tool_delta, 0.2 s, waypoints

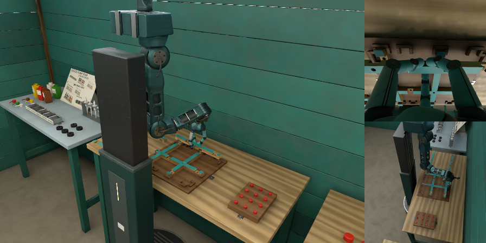R 97 769 1345, 0 100 -1, 38 -1 -93, 16, tips 0 -11 147, 9 5 149, -24 14 153. Base. Camera 836, 1 43 90, 100 -2 0

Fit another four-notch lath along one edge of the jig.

R493497509500500500486t500507497i482490487m530483483 B500500499
